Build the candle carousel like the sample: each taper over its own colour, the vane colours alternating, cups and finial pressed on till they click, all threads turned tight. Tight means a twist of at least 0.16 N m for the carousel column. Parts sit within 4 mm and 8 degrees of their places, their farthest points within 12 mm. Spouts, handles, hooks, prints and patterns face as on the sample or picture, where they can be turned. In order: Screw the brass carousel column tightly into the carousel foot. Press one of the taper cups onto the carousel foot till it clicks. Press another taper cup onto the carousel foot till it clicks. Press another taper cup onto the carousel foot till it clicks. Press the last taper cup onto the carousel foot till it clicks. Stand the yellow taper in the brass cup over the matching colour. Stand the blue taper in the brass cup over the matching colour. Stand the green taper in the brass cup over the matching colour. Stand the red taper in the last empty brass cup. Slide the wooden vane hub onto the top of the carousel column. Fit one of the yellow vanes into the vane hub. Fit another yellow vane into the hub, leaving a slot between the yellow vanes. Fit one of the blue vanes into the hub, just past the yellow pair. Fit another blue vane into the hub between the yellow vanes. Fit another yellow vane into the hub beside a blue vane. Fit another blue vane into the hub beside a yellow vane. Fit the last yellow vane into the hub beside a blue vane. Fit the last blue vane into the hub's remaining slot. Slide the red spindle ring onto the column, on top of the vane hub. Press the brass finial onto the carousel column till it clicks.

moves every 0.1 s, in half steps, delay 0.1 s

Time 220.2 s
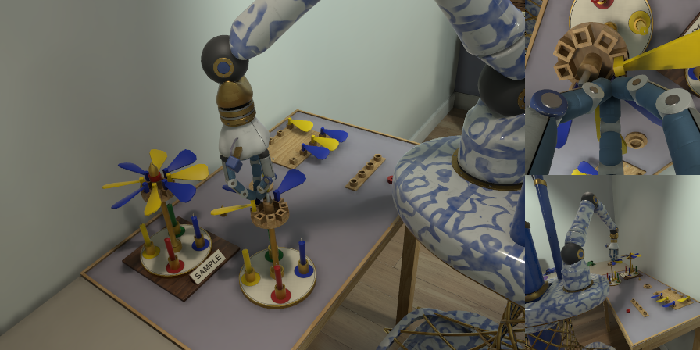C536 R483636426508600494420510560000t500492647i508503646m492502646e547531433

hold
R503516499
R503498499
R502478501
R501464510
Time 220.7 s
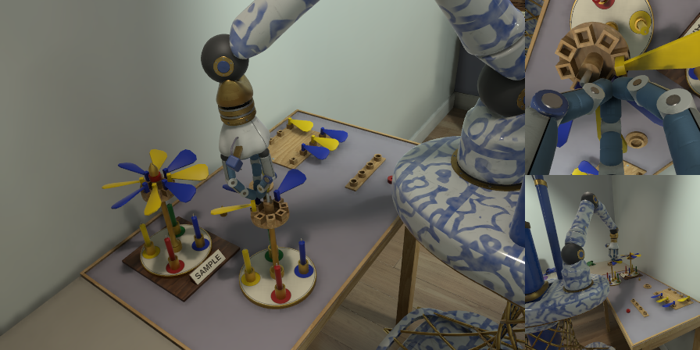C536 R483635426508599494420510560000t500493647i508503647m492503647e548531433

R502456523500504500500m509496495
R502464554500514500500t500502498i496498497m505498497
R503478586503526499500t500495499i504502499m497502499
R506494610504548498500t500489500i508505500m492505500
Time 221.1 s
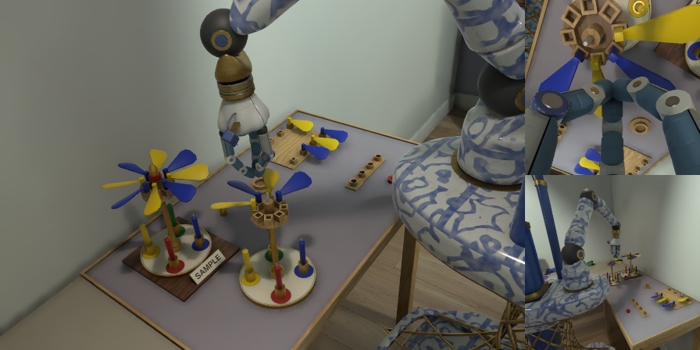C536 R483627434507600494425510565000t500493647i507504646m493504646e551528435

R509504619507568497500i508505500m491505500
R513514621508580496500m493504501
R515520625509586497500i503502501
R516524624508586498500
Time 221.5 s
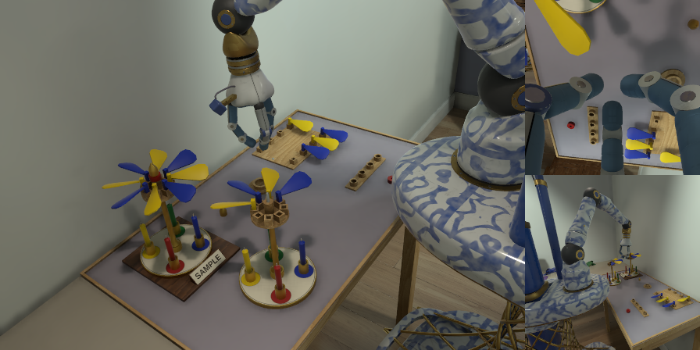C536 R485629460507600494468508594018t500483647i514508646m485508646e551528442

R517528622508586498500
R519532619508586498500
R518536620508588498500
R519538619508588498500
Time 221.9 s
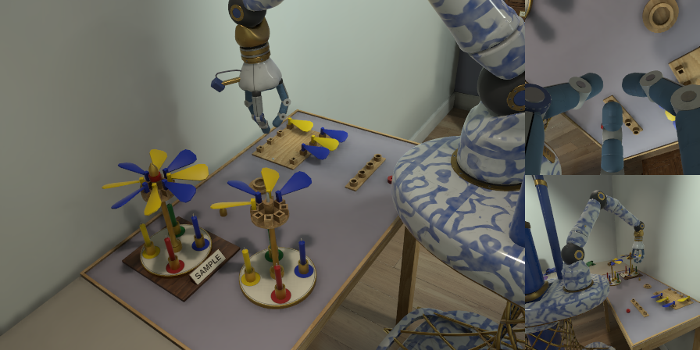C536 R489635487505600495533503594019t500482647i515509647m485509647e546532448

R519540616507584500500
R519542616507586500500
R517544615507586500500
R517548615506586502500
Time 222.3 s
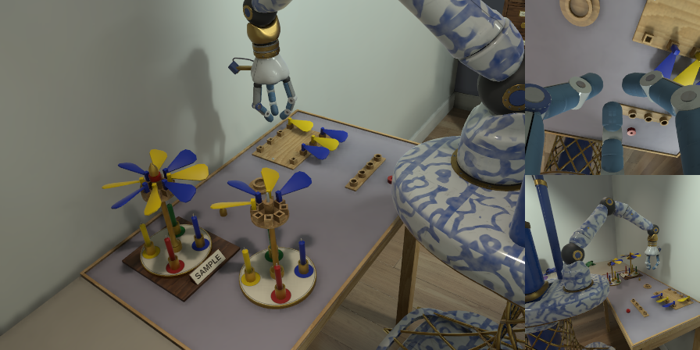C536 R493644513504600497584499554019t500482647i515509647m485509647e538541458

R518550613506586502500
R518552613504588501500
R515552614504586501500
R514554613506584502500
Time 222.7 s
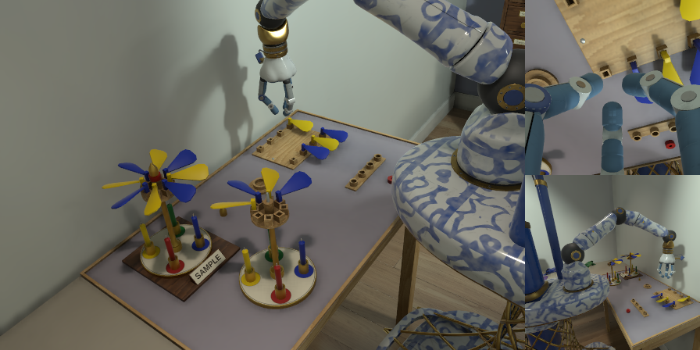C536 R498655538502600498600498491019t500482647i515509647m485509647e532556472

R512556609505578503500
R509556602503560502500
R508554592503540502500
R505546564503520502500
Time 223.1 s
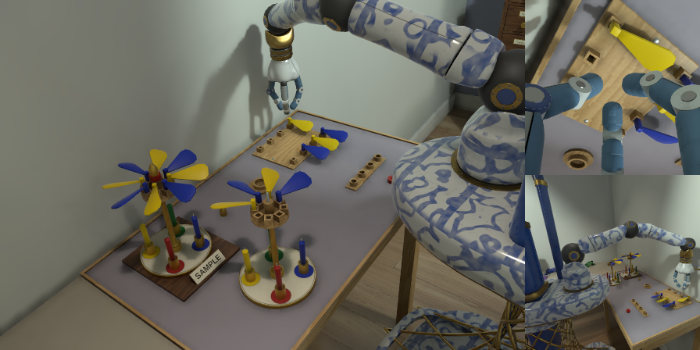C536 R500667561501600499582498443019t500482647i515509647m485509647e532576489

R502534537502508504500
R499518516
hold
R498498499500498500500
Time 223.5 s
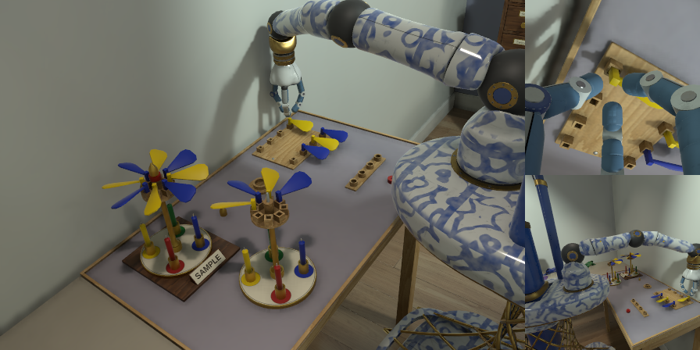C536 R501673568500600500578500438019t500482647i515509647m485509647e536589498

hold
hold
R497516501
R497532501
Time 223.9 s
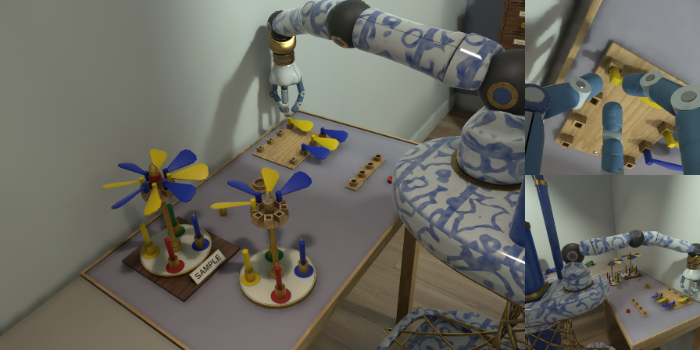C536 R501673568500600500579500438019t500482647i515509647m485509647e536589498

R500536500
R500526500
R500514500
hold
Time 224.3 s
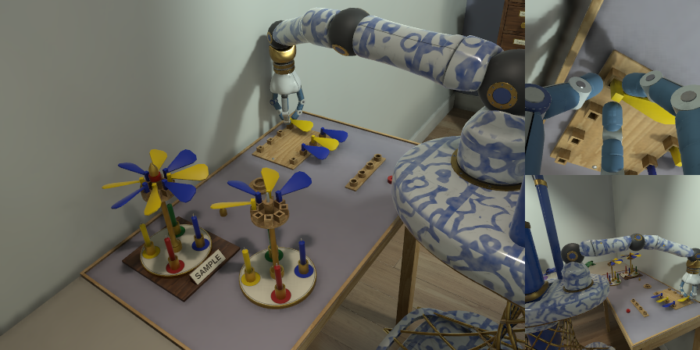C536 R501680568500600499579500438019t500482647i515509647m485509647e537594499

hold
Rt500503500i497498500m502499500
R500500500t500505500i495497500m504498500
Rt500505500
Rt500505500i495497500m505497500
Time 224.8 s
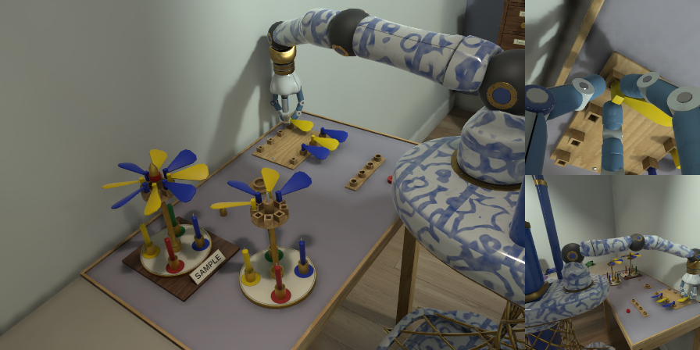C536 R501680568500600500579500438014t500486647i512507647m487508647e537594499

Rt500505500i495497500m505497500
Rt500505500i499499500m502499500
Rt500505500m500500499
Ri497499499m502499499
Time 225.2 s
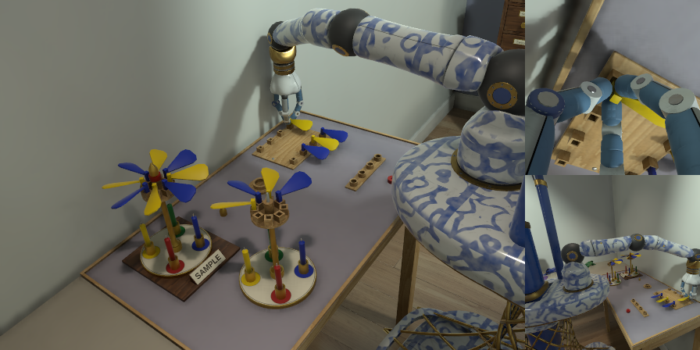C536 R501680568500600500579500438006t500491647i511505648m489506647e537594499

Rt500503498i492496496m507497497
Rt500505496i488494494m511494495
Rt500506496i488494493m512494494
hold
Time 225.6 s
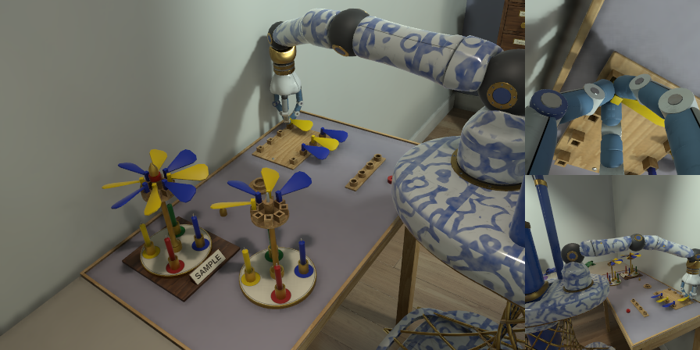C536 R501680568500600500579500438002t500494646i509504647m490504647e537594499

Rt500505497
R500496500
R500478500
R500462500
R499460497
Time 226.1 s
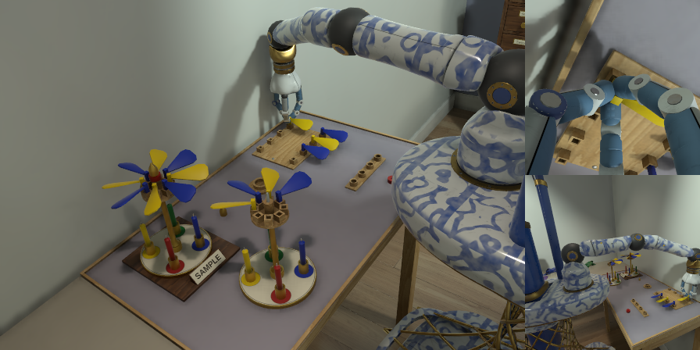C536 R501679568500600500579500438002t500494645i509503647m490504647e537593499

R499460490
R497458469500498500500
R495452443500496500500e468426440
R492444415500492500500
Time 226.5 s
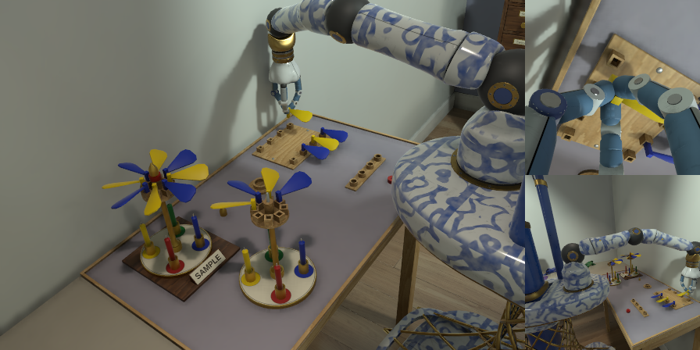C536 R500670565499600500579500439002t500494645i509503647m490504647e535584495

R490436392500486500500
R492438382498480499500
R492442379498478499500
R493446377498476499500
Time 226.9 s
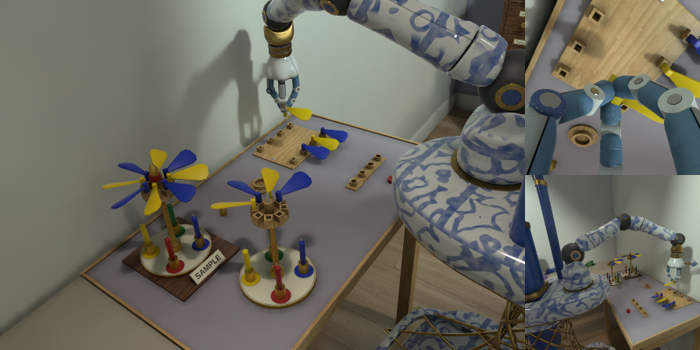C536 R498657544499600500585502447002t500494645i509503647m490504647e530562475

R494450376498476499500
R495454374498478499500
R496456372498478499500
R496458372498476499500t500504498i488496494m512496494
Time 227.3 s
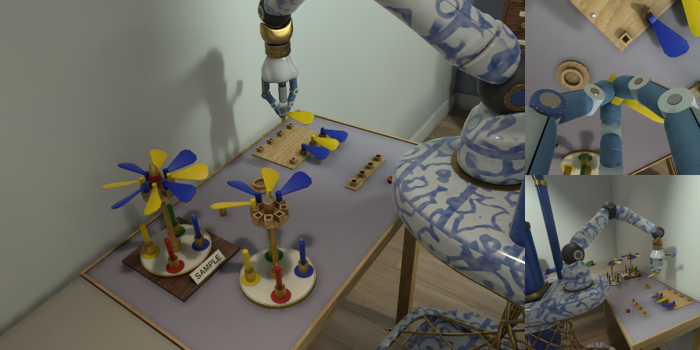C536 R497646517498600500592502462002t500494645i509503647m490504647e534544455

R496460372500476500500
R496462370500476500500
R496462370498476499500
R496464372498478499500
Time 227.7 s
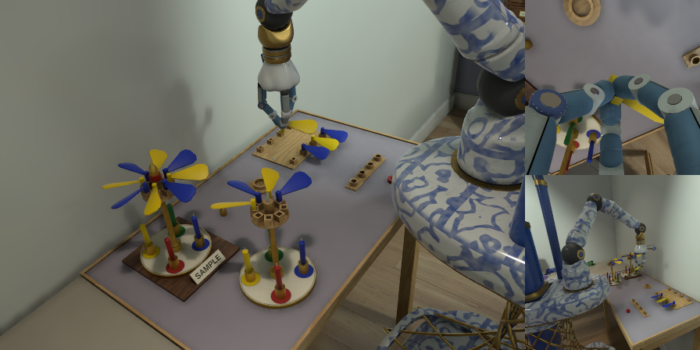C536 R496638489497600501598503479002t500494645i509503647m490504646e546532438

R498466374500478500500
R500464370500476500500
R499464372498476499500
R496466372498478499500
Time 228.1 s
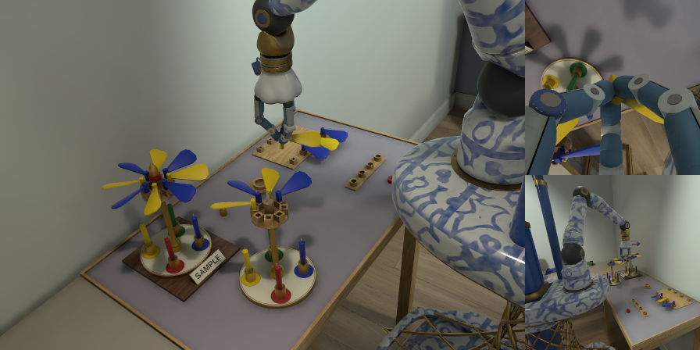C536 R495630461496600501600504496002t500494645i509503647m490504646e559524428

R498468374500482500500
R500472382500486500500
R500484396
R498508427498496499500
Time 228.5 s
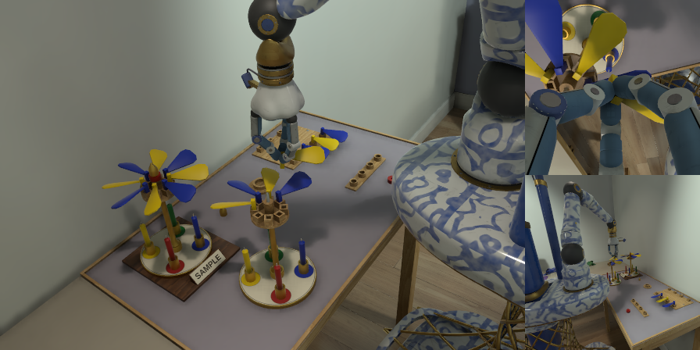C536 R495623434496600501599504510002t500494645i509503647m490504646e568521423

R498532453t500503498i488497494m512495493
R500544478e482514473
R499542494
R500524500
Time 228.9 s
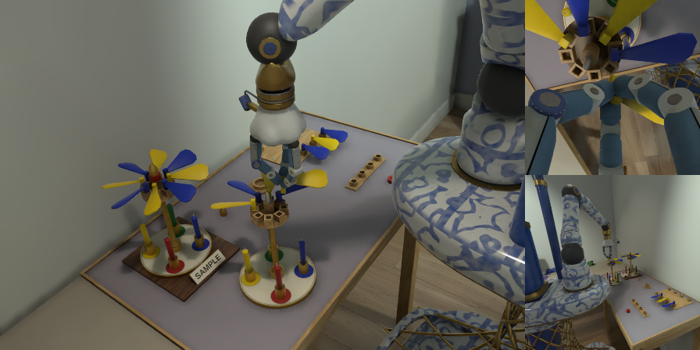C536 R495628422497600500599503512002t500494645i509503647m490503646e566523418

Rm512496494
R501500503
hold
R500500500500502500500
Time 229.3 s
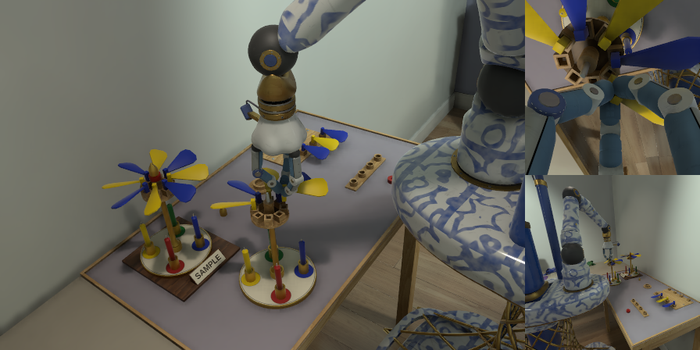C536 R495632422497600500599503512002t500493645i509503647m490503646e565524417

R498502499500506500500
R499504497500510500500
R498506496502514501500t500503499e497508479
R499506497503516499500i488496494m513496493
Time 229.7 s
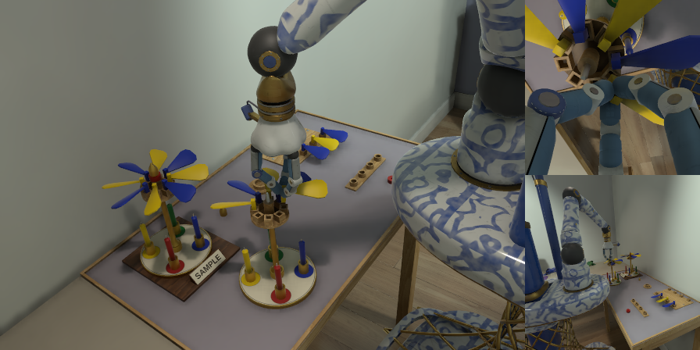C536 R494632422497600500600503507002t500493645i509503647m490503646e565525416

R499504497501514498500e497510476
R498504499500508500500
R499506497500504500500t500504498
R501510498e498506484
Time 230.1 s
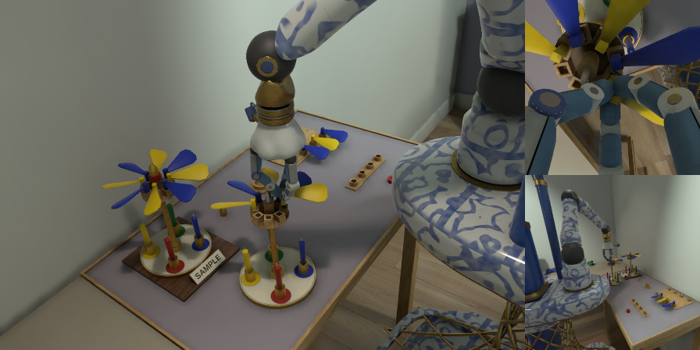C536 R494633422497600501600503498002t500493646i509503647m490503646e564527411

R502512501501500506500e504504483
R502512501501500510500e513498492
R502506501500500507500e511496498
R500504500501500503500
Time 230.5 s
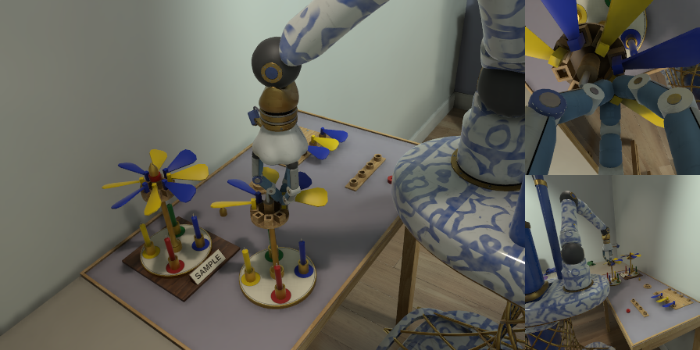C536 R494636421494600502600506497002t500493646i509503647m490503646e565527409

R500502500
hold
R499500502500498500500t500503499i491497496m509497496
R499500502499490504500t500501500i497499499m503499499e506498499
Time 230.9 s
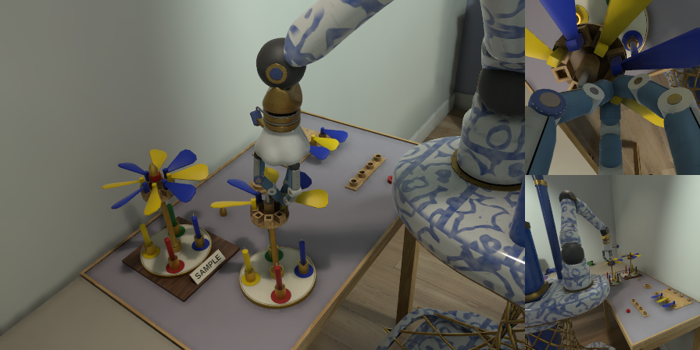C536 R494636421492600502600508497002t500493646i509503647m490503646e565527409

R499502504499482509500t500499500i501500500m499500500
R503502507498480511500t500499500i501501500m499501500e512490511
R503500507498484511500t500498500i502501500m499502500
R503500502498492511500t500497500i502502500m498502500
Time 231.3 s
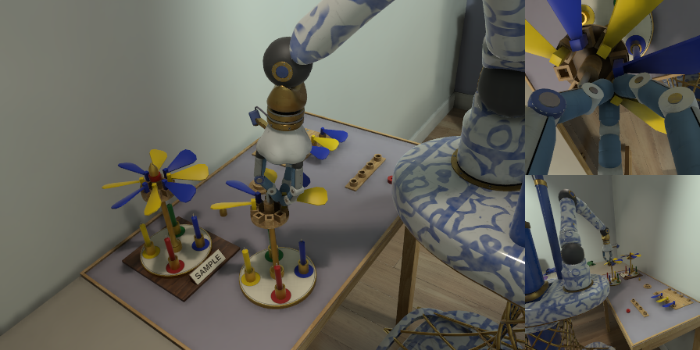C536 R494636422487599500599513508004t500492646i511503647m489503646e567526410

R504498501498498511500t500493500i505504500m496504500
R506496499i503504499m496504500
R506492499t500495500m498503500
R503480499499502497500
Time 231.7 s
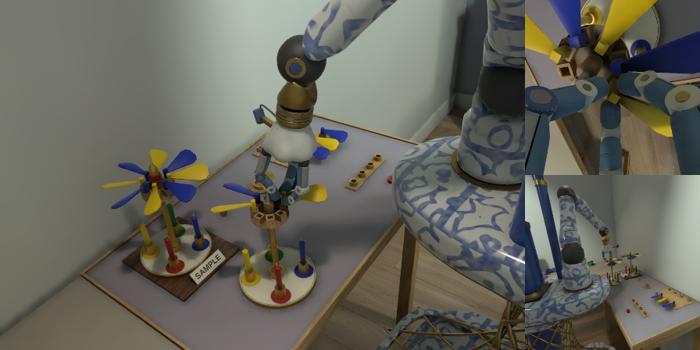C536 R495636423481598498597519511014t500487646i514506647m486507646e570523413

R502472501501502496500t500502500i497499500m503500500
R497480501502500494500t500504500i496499500m504498500
R496492499501500491500i496498500m504498500
R496500499501500491500t500504500i496498500m504498500
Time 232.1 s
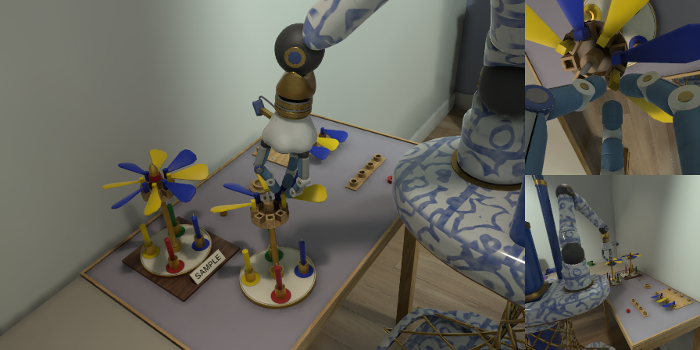C536 R495631423483599499598517511013t500487646i513507646m487508646e572523413

R497504501500500493500t500504500i496498500m504498500
R497510501501500496500i496498500m504498500
R497520501t500504500i496498500m504498500
R496528499t500504500i496498500m504497500
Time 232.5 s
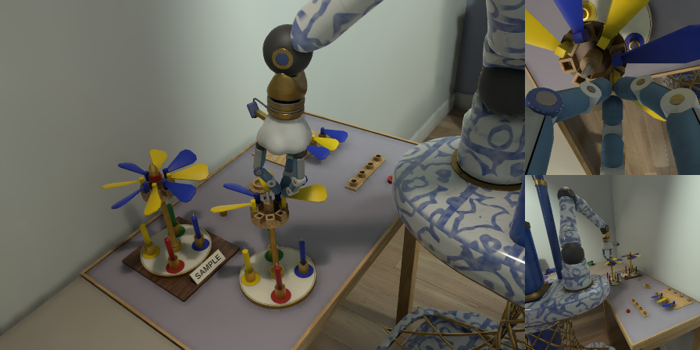C536 R495632423489599499599511510003t500491646i509505647m491505647e569525411

R497536501t500504500i496498500m500501500
R497528501t500502499i496498498m504498498
R500516500499500497500t500503497i492498495m510498495
Rt500503497i490496493m512495493
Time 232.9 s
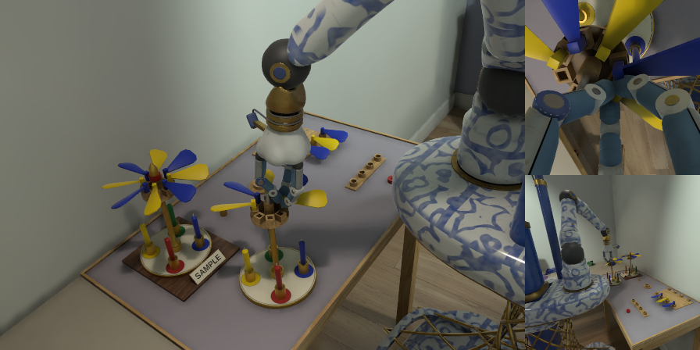C536 R494637422489599499599511511002t500495646i509504648m489504648e565526410

R500510500t500504497i489496493m513495493
R500508500t500503498i492497495m509497495
R500506500t500501500i497499499m503499499
R500504500t500499500i500500501m499501500
Rt500498500i501501500m499501500
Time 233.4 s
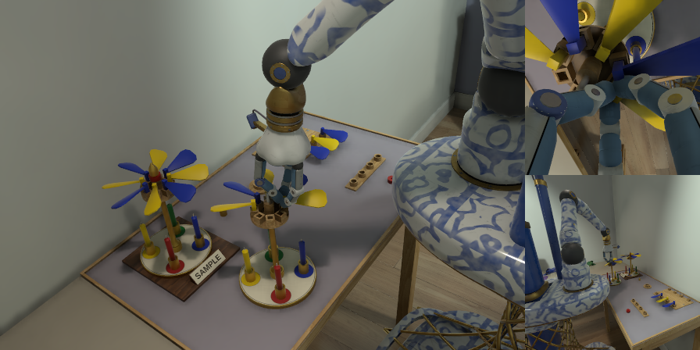C536 R494637422489599499599511510002t500494645i510503647m489503647e565527410

Rt500497500i502501500m498501500
R500502500t500496500i502502499m498502500
R498498499t500492501i505504500m496504500
R497492501t500490502i504504500m497504500
R497486501t500489502i502503500m499503499
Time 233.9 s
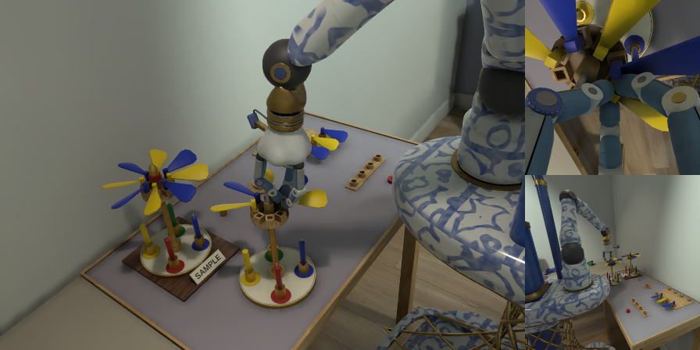C536 R494637422489599499599511511008t500492645i512505647m486505647e566526410

R497490501500500500500t500489503
Rt500490503
Rt500490503m501500500
hold
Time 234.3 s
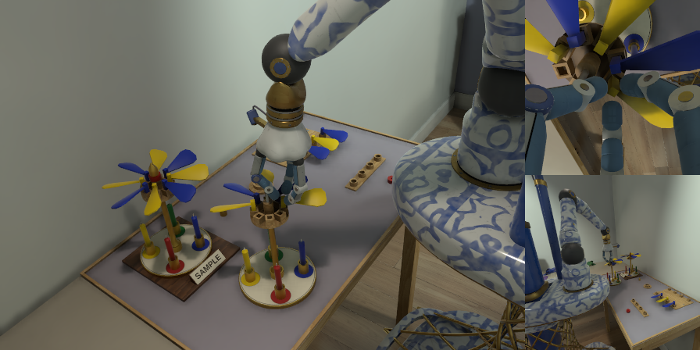C536 R495635422489599499599511511015t500486645i514508647m485508646e567526410

Rt500490503
hold
Rt500491504
hold
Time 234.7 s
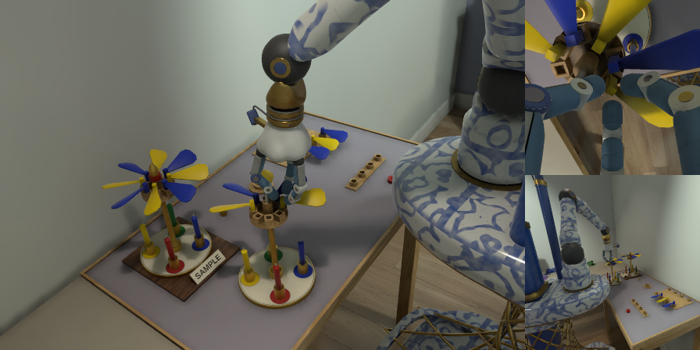C536 R495635422489599499599511511016t500484645i514508647m486508647e566526410

hold
R496484499
R498470499499502504500
R504468501501506510500
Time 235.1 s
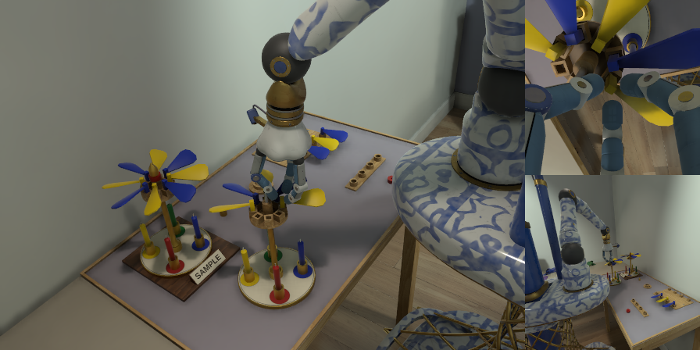C536 R495634422489599499599511511017t500482647i514508647m486508647e567525411

R509474501499508512500t500496501e538484511
R507486500t500505499e526492505
Rt500507498e509498501
R500500500500500500500t500507498
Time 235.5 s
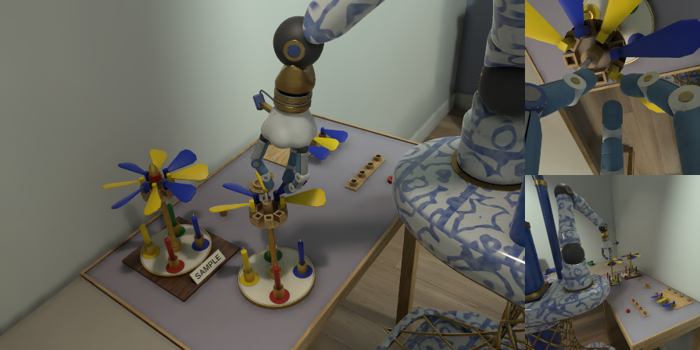C536 R496629422483599499598517506021t500477649i514508647m486508647e574522413

hold
R501496503
R500486522
R501476542
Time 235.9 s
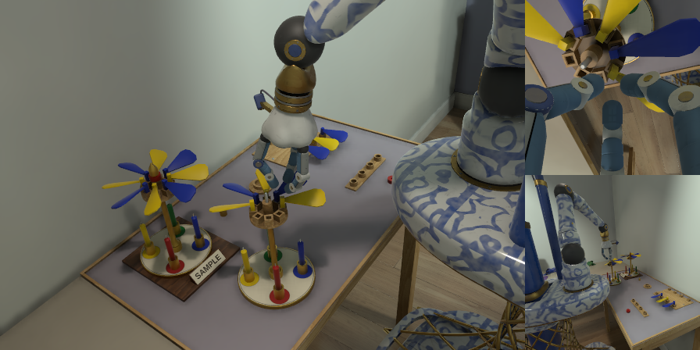C536 R496628422483598499598517506016t500484647i514508647m486508647e574522413

R501476549
R502484544
R499492526
R501496510
